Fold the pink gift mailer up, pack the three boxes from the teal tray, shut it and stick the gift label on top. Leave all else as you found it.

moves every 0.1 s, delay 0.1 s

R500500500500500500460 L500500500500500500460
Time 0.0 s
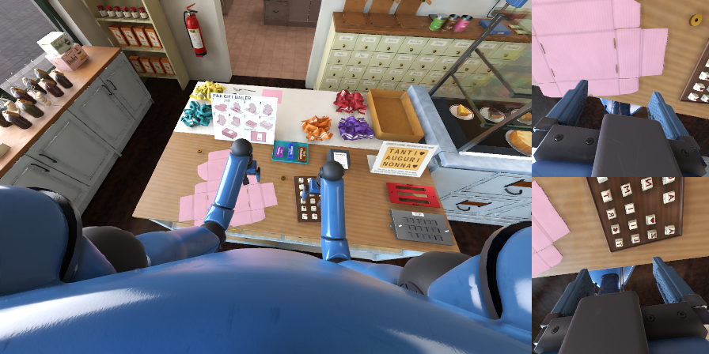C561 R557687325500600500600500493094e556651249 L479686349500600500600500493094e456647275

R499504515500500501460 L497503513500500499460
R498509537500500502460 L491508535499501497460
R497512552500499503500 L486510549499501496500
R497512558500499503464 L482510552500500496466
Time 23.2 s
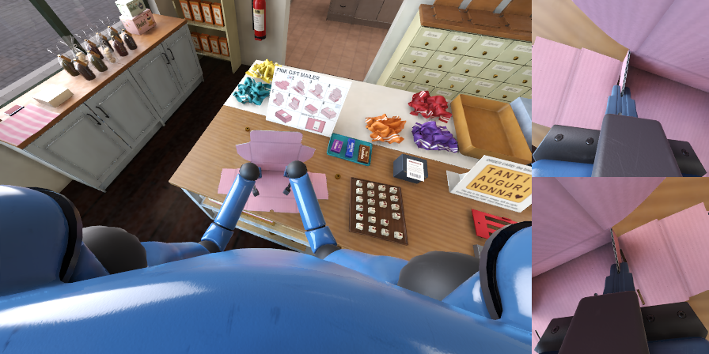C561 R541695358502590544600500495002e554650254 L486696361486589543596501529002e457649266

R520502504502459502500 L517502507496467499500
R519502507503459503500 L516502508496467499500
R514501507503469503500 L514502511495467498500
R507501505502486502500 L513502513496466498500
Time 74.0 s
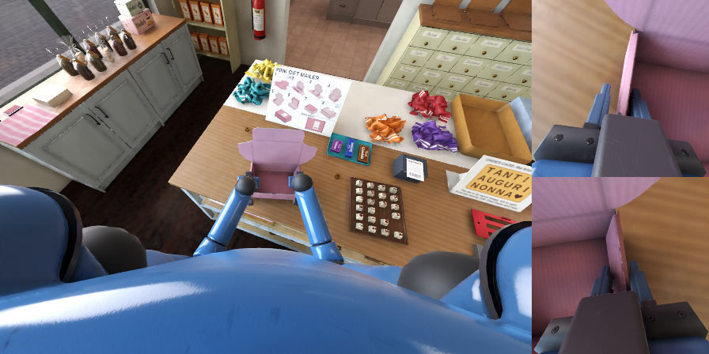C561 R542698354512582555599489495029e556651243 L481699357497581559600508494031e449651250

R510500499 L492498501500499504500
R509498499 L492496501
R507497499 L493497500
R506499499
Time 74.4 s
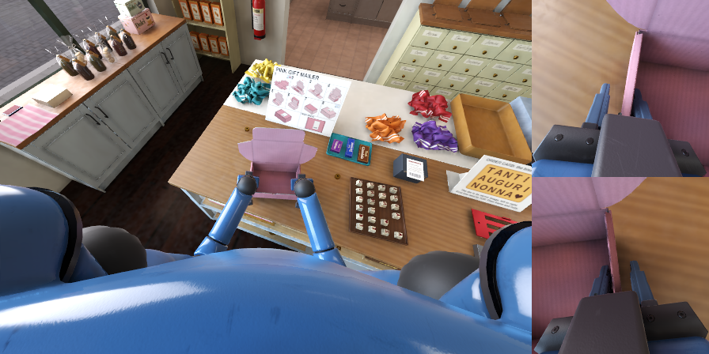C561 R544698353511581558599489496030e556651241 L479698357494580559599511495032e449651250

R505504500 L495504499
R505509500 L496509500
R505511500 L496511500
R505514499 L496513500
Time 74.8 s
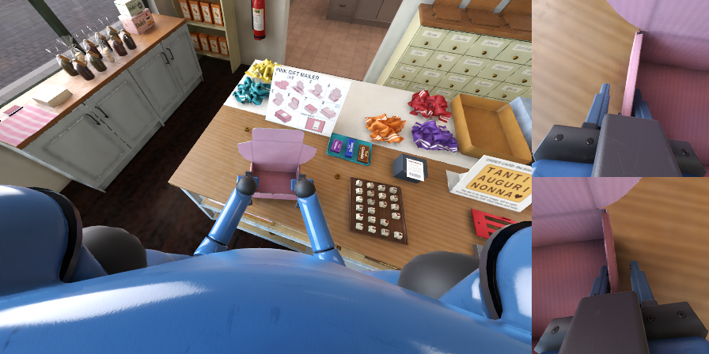C561 R544699354511580559599489496030e556651242 L479699357494580559599511495032e449651250

R505516499 L496516500500500502500
R505518499 L496518500
R504518499 L496517500
R503517500 L497517500
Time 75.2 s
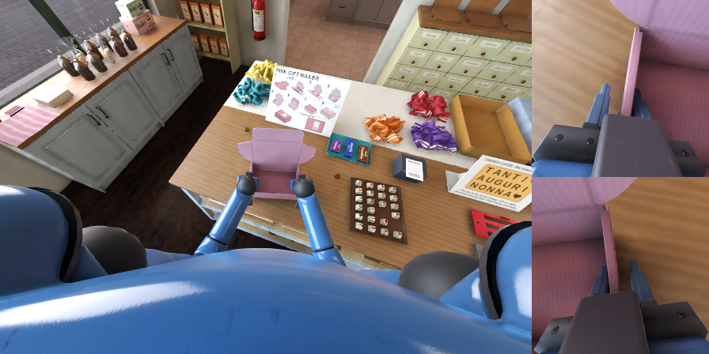C561 R544701355511581558599489496029e556651244 L479701358495581559599511494031e449651252

R502516500 L499516501
R500513501 L500514501
R499509501 L501509501
R498503501502502499508 L502504501502499501506
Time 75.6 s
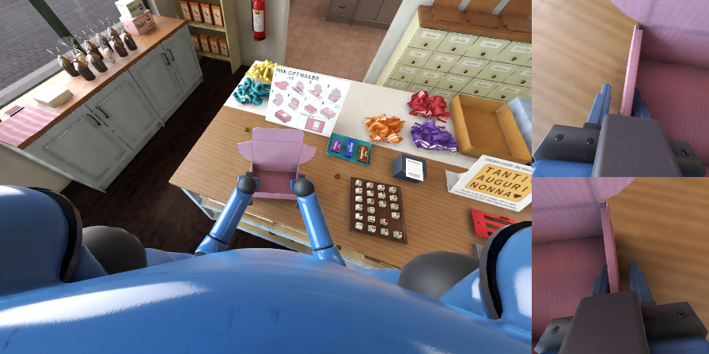C561 R544701354511582556599489497028e556651244 L480701358495582557599511493030e449651253

R497497501500502502500 L504497501500498498500
R496491502497502506516 L505491502497498495514
R498489503489502507500 L503489503489498494500
R499491501480502507504 L502491501480498495509
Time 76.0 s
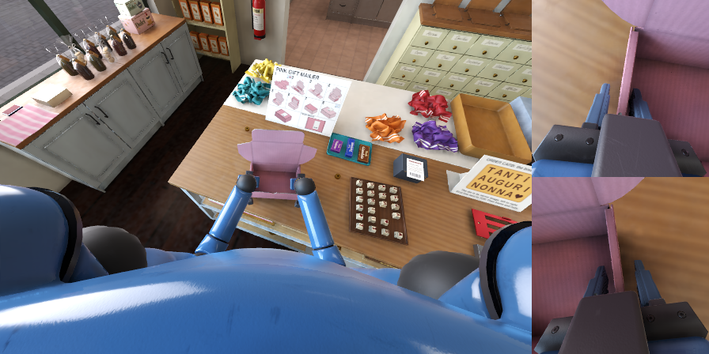C561 R542698353506586551600495495044e555651247 L481699357499586551600505494044e451651255

R498493501476501505500 L502493500476499498500
R498494501477500503500 L502494501477500500500
R500495500486500501500 L501495501486500501500
R500497500495500500500 L500497500495500500500
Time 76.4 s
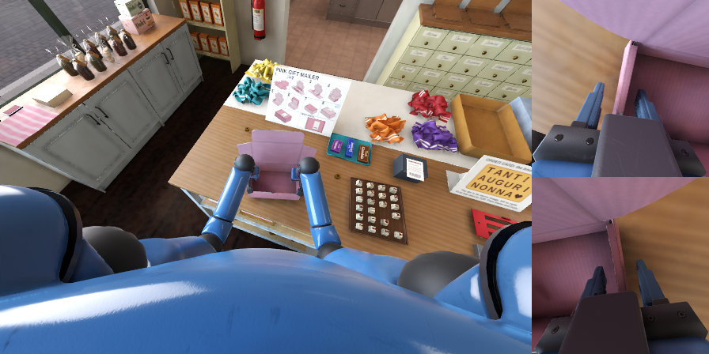C561 R542695353501598521600500495048e553648263 L482696357501598521600500495049e456648270

L500499498
L500499498500500500500
R500500499
hold
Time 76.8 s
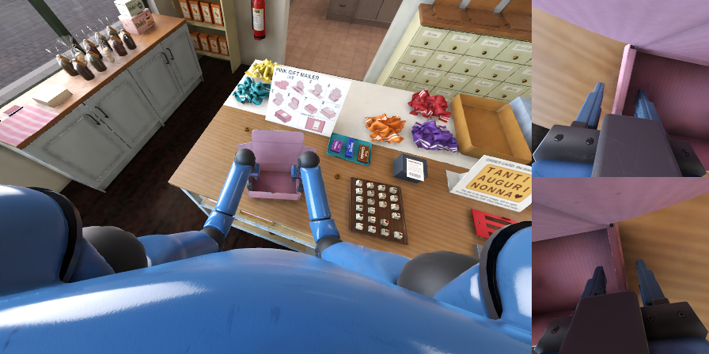C561 R542695354501598519600500495048e552648264 L482695357501598519600500495049e456648271

hold
R500501500 L501501501
hold
hold
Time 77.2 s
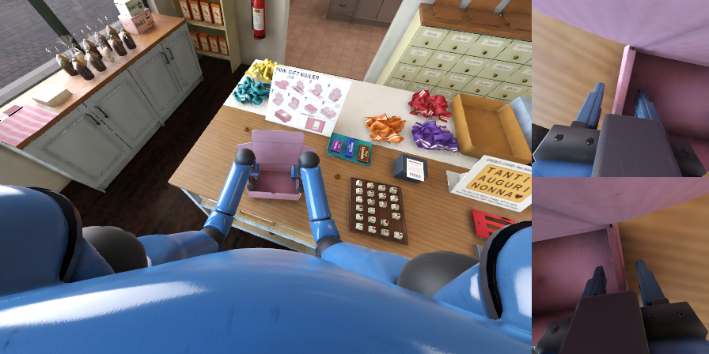C561 R542695353501598519600500495048e552648264 L482696357501598519600500495049e456648271

R500500500
hold
R500486500 L500486500
R501460500 L500461500
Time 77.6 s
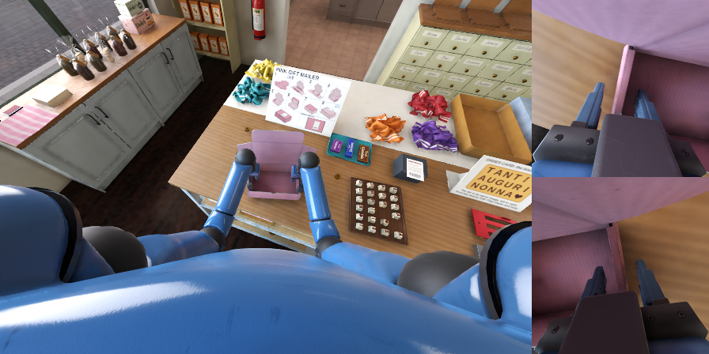C561 R542695353501598519600500495048e552648264 L482695357501598519600500495049e456648271

R509447498500501500507 L493445502501500500500
R525451493500503500500 L481445504502500500500
R541466488501504500500 L467454507504499500500
R553484485502505499500 L453467510506499500500
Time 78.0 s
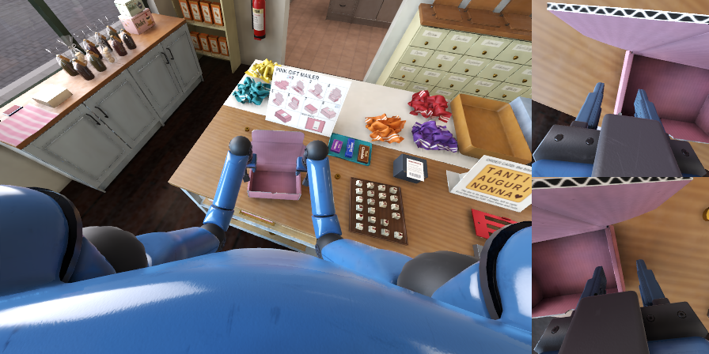C561 R549674352501598520600500492055e555648266 L476673358501598522600500495049e455647275

R559496483502507499500 L445476512508500500500
R561499481502507499500 L442479512508499500500
R561499482502507499500 L455484509506499500500
R561500482502507498500 L479493504
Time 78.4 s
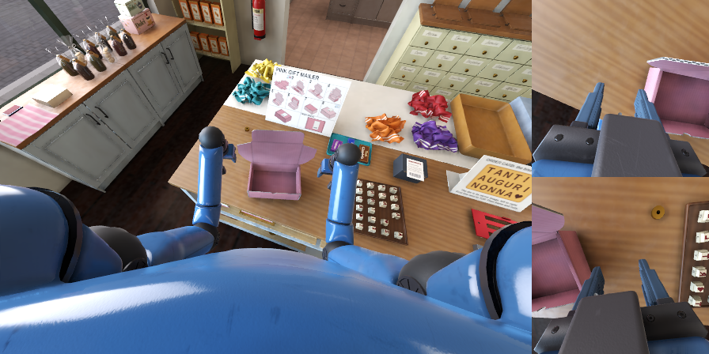C561 R578671343504597523598500481055e560649259 L451661364502594533600500496049e449647275

R562500482502507498500 L496499501501500501500
R562500482502507499500 L501500501
R562500482502507499500
R561500482502507498500
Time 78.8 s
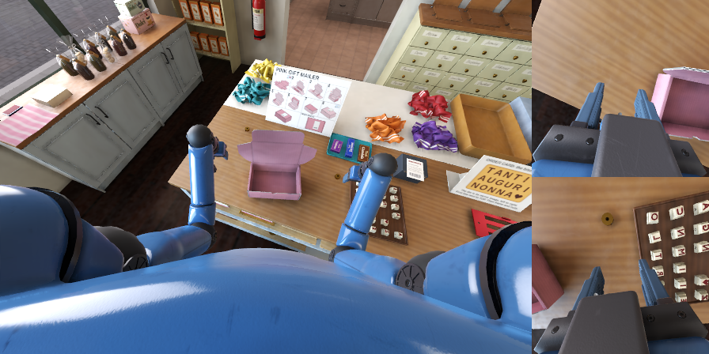C561 R605671335508596526596500472055e565649257 L450661364501594534600500496049e448647275

R561499482502507498500
R562499482502507499500
R562500482502507499500
R562499482502507498500
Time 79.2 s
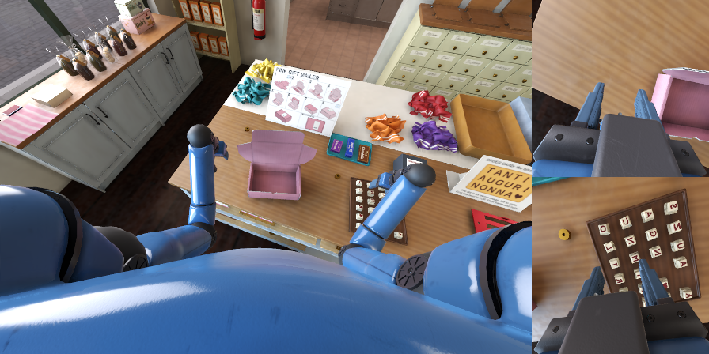C561 R629671328511595528593500463055e574648259 L450661364501594534600500496049e449647275

R561499481502507499500
R561499481502507499500
R548499485501505499500
R523500493501503499500
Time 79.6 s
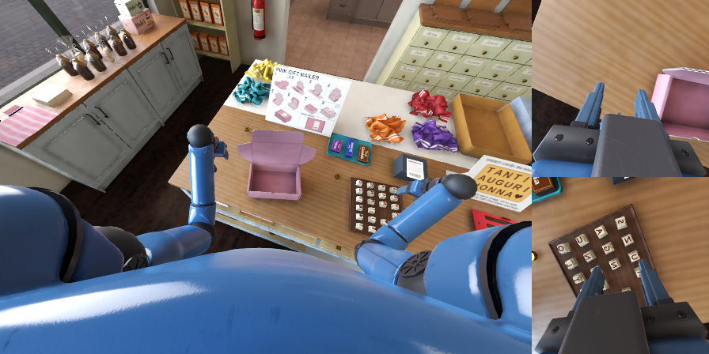C561 R655671321515594530589501454055e585644261 L450661364501594534600500496049e448647275

hold
hold
hold
hold
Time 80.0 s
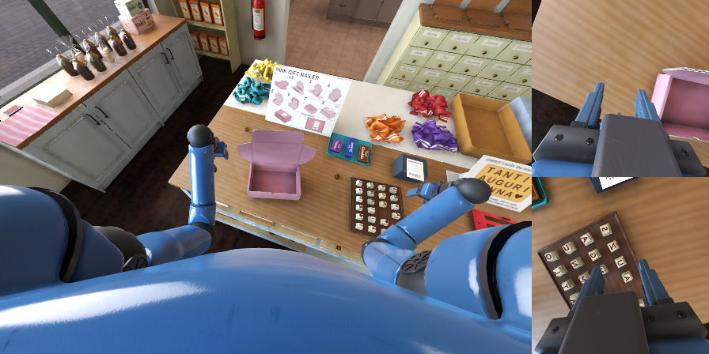C561 R658671320516594530588500453055e586644261 L450661364501594534600500496049e449647275

L500499499
R500499500
L500499499
R500499500
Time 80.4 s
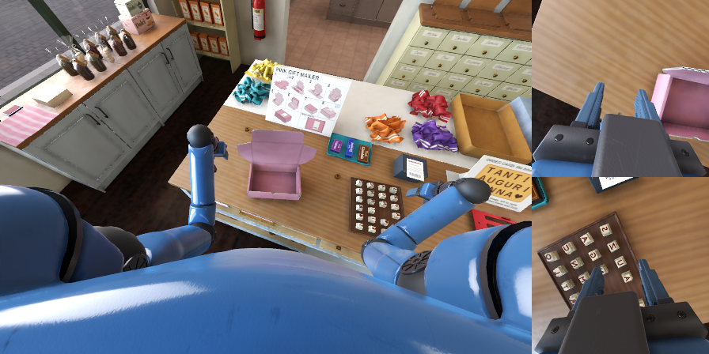C561 R657671320516594530588500453055e586644261 L450661364501594534600500496049e448647275

hold
hold
B500500501
B499498507
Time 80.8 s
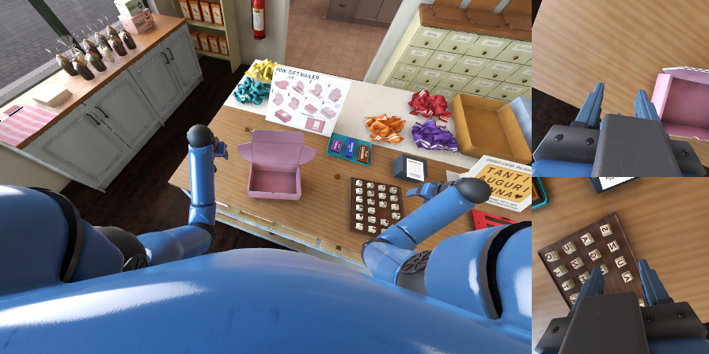C561 R658671320516594530588500453055e586644261 L450661364501594534600500496049e449647275

B497495518
B495491530
B493488541
B491485552
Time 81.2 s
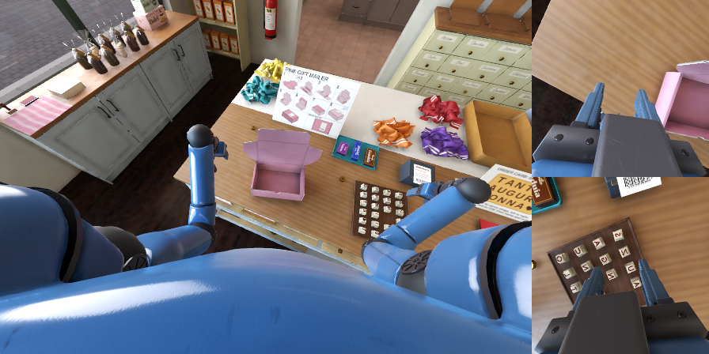C561 R658671320516594530588500453055e586644261 L450661363501594534600500496049e449647275

B489483561
B489480567
B489479571
B488479574
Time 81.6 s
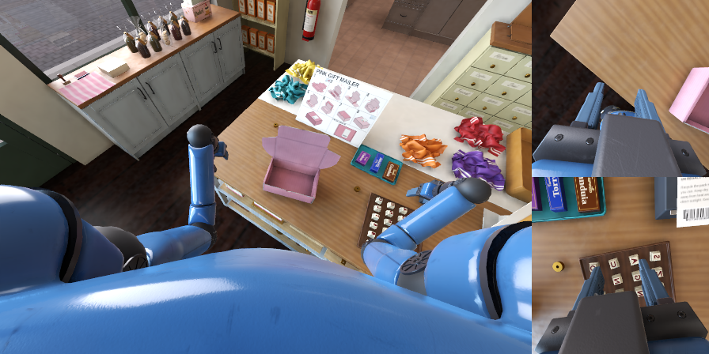C561 R658670320516594530588500453055e586644261 L450661364501594534600500496049e449647275

B488479574
B489479572
B489481567
B490483560
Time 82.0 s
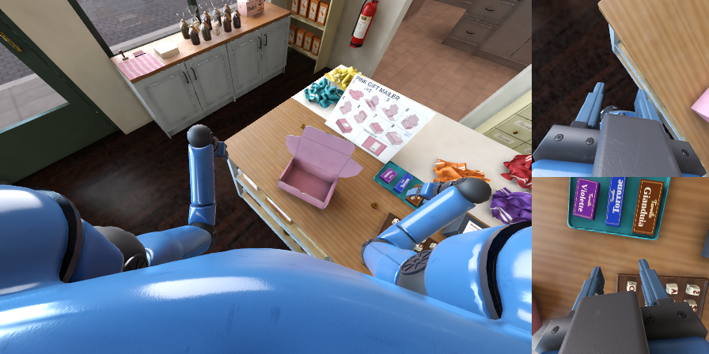C561 R658671320516594530588500453055e586644261 L450661364501594534600500496049e449647275

B492485551
B493488541
B495492529
B497496517
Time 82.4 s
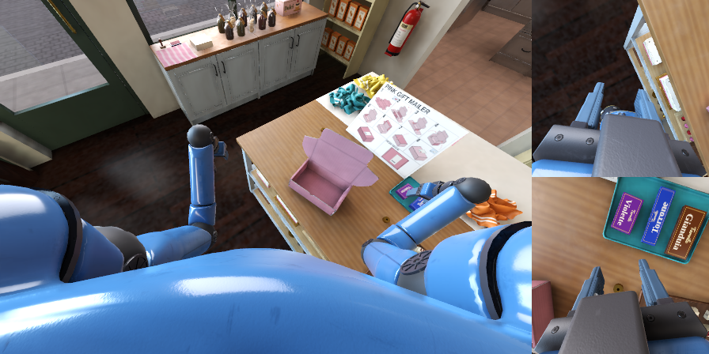C561 R658671320516594530588500453055e586644261 L450661364501594534600500496049e448647275

hold
hold
hold
hold
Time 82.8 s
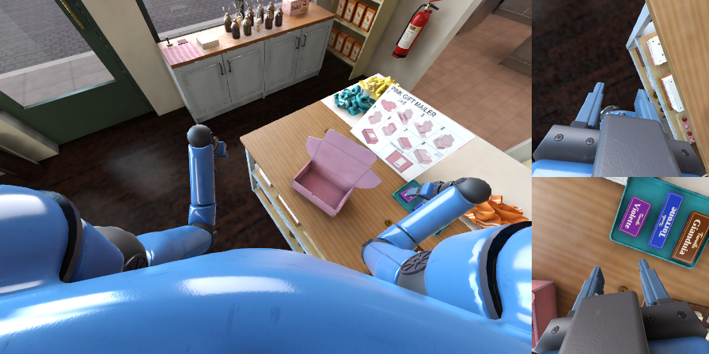C561 R658671320516594530588500453055e586644261 L450661364501594534600500496049e449647275

hold
R522508504498508502500
R543516509496517505500
R551518510496521506500
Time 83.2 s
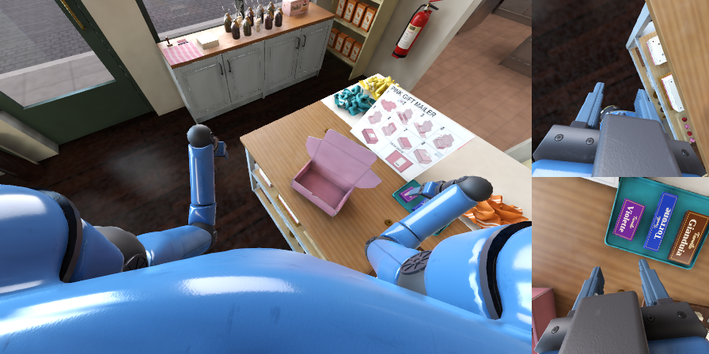C561 R670675323516596524579502439055e593640265 L450661364501594534600500496049e449647275

R552517507495522505500
R547513503494521504500
R541509499494521503500
R531505498496517502500
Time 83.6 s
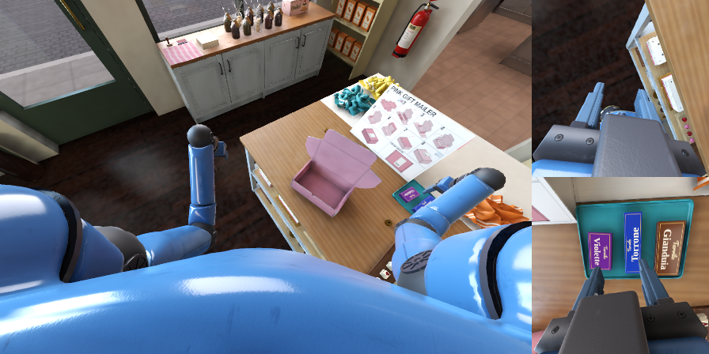C561 R687681323515598512559501419055e610625275 L450661364501594534600500496049e448647275

R515501499498508501500
R504500499
hold
hold
hold
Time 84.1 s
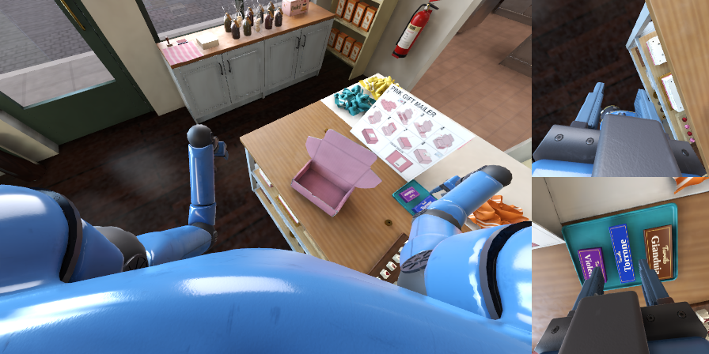C561 R692681323515599509553500415055e615620277 L450661364501594534600500496049e449647275

hold
R499499500
hold
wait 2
R500502500 L500502500
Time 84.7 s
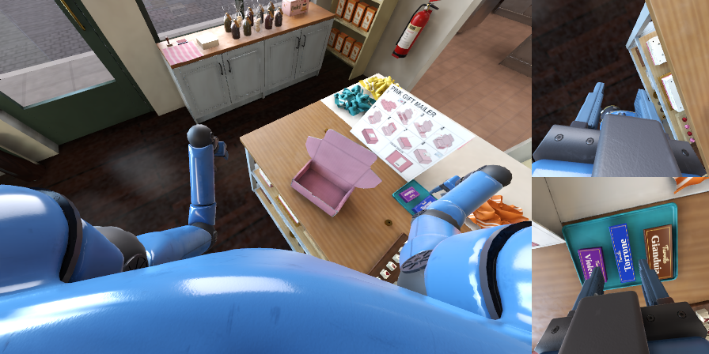C561 R691681323515599509553500415055e614620277 L450661364501594534600500496049e449647275

R500508500e500509500 L500508500e500508500
R500516500e500518499 L500516499e500517500
R500520500e500522499 L500520500e500521500
R500518500e500521500 L500519501e500520501
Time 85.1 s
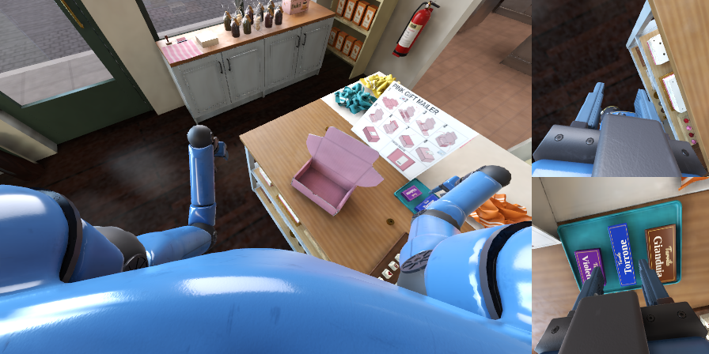C561 R691682323515599509553500415055e614620277 L450661364501594534600500496049e449647275

R500513500e500516500 L500514500e500515501
R500506500
hold
hold
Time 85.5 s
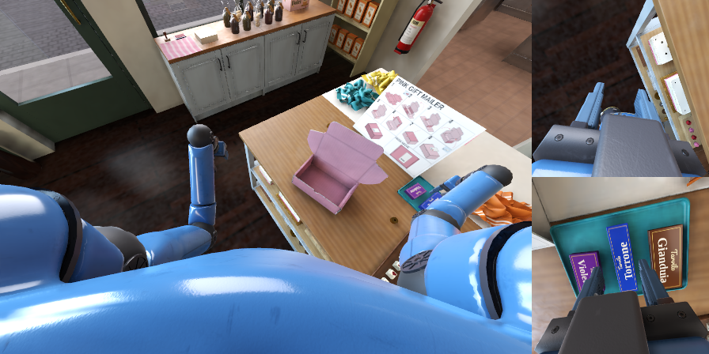C561 R691681323515599509553500415055e614620277 L450661364501594534600500496049e449647275

hold
hold
R501512498
R503522497
R503521498501499500500
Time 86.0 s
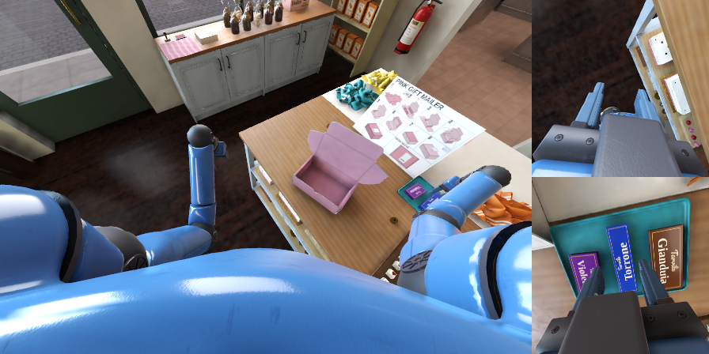C561 R692685323514599509553500415055e615619277 L450661364501594534600500496049e449647275

R502516499
R501515499
R500513500
R499508500
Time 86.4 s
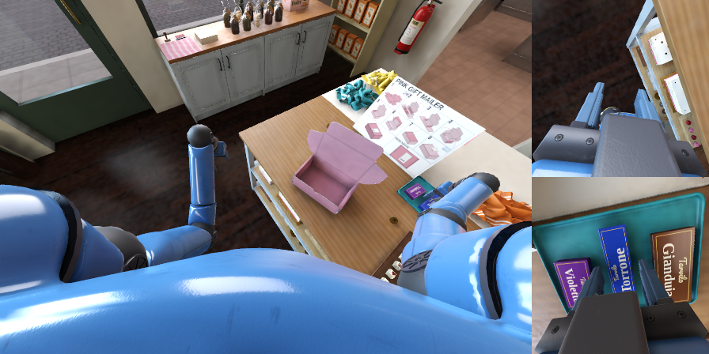C561 R692693323514598510554501416055e617617277 L450661364501594534600500496049e449647275

hold
hold
R500499500500500500475
hold
hold
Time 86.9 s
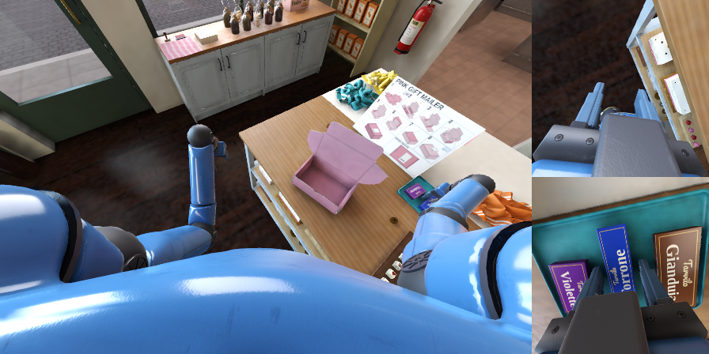C561 R692694323514598510554501416055e617617277 L450661364501594534600500496049e449647275

hold
hold
hold
R500498499
R500491499500500500490
